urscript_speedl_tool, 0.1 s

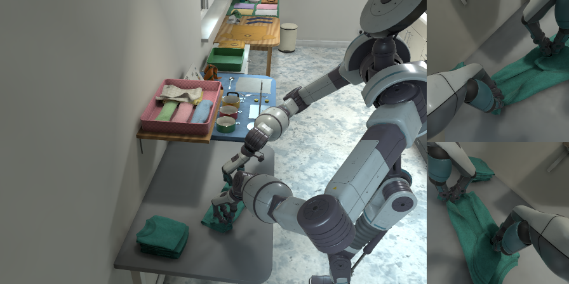R 88 1097 1280, 10 99 -2, -99 10 -8, 0, tips 20 47 154, 30 62 155, 5 60 155. L 47 1107 1081, 13 99 -7, 90 -15 -42, 0, tips 21 -48 154, 32 -63 155, 4 -60 154. Base. Camera 1892, -1 56 83, 100 1 0

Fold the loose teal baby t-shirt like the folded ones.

speedl(in_tool([0.000, 0.000, 0.000, 0.00, 0.00, 0.00]), a=5) # right
rq_move(255) # right
set_thumb([0.000, 0.000, 0.000]) # right
set_index([0.000, 0.000, 0.000]) # right
set_middle([0.000, 0.000, 0.000]) # right
speedl(in_tool([-0.001, -0.044, 0.009, -0.21, 0.01, 0.00]), a=5) # left
rq_move(255) # left
set_thumb([0.000, 0.000, 0.000]) # left
set_index([0.000, 0.000, 0.000]) # left
set_middle([0.000, 0.000, 0.000]) # left
set_base([0.000, 0.000, 0.00])
